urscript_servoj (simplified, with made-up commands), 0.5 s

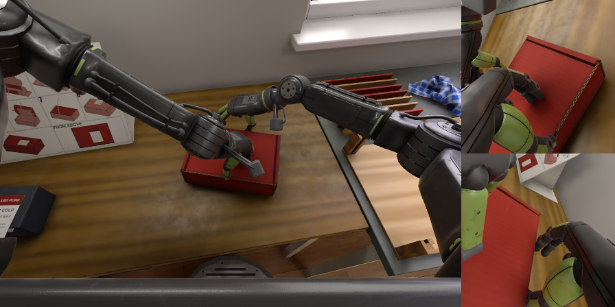R joints 64 29 -80 77 99 -42 -42, 533 -15 868, 5 19 -98, 26 94 20, 57, tips 14 11 124, 24 83 125, 6 84 125, -10 40 65, -21 39 59. L joints 105 14 -128 118 48 -46 89, 381 -15 893, -10 7 -99, -79 60 12, 55, tips 14 -12 125, 24 -81 125, 7 -83 125, -10 -40 66, -22 -39 59. Torso joints 452. Base. Head 0 57. Camera 94 -1 1407, 54 0 -84, 0 -100 0
right: servoj([1.1121, 0.5050, -1.3876, 1.3495, 1.7245, -0.7254, -0.7388])
right: rq_move(102)
right: set_thumb([0.014, 0.011, 0.124])
right: set_index([0.024, 0.083, 0.125])
right: set_middle([0.006, 0.084, 0.125])
right: set_ring([-0.010, 0.040, 0.065])
right: set_little([-0.021, 0.039, 0.059])
left: servoj([1.8251, 0.2397, -2.2349, 2.0593, 0.8382, -0.8004, 1.5582])
left: rq_move(109)
left: set_thumb([0.014, -0.012, 0.125])
left: set_index([0.024, -0.081, 0.125])
left: set_middle([0.007, -0.083, 0.125])
left: set_ring([-0.010, -0.040, 0.066])
left: set_little([-0.022, -0.039, 0.059])
set_torso([0.452])
set_base([0.000, 0.000, 0.0000])
set_head([-0.0018, 0.9988])

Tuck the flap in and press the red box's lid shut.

right: servoj([1.1102, 0.4912, -1.3801, 1.3129, 1.7371, -0.7308, -0.7600])
right: rq_move(95)
right: set_thumb([0.015, 0.009, 0.124])
right: set_index([0.024, 0.084, 0.125])
right: set_ring([-0.010, 0.040, 0.066])
right: set_little([-0.021, 0.039, 0.060])
left: servoj([1.8402, 0.3255, -2.1919, 2.1302, 0.8401, -0.8513, 1.5364])
left: rq_move(103)
left: set_thumb([0.015, -0.011, 0.125])
left: set_index([0.024, -0.082, 0.125])
left: set_middle([0.006, -0.084, 0.126])
left: set_little([-0.021, -0.039, 0.059])
set_torso([0.455])
set_base([0.000, 0.000, -0.0001])
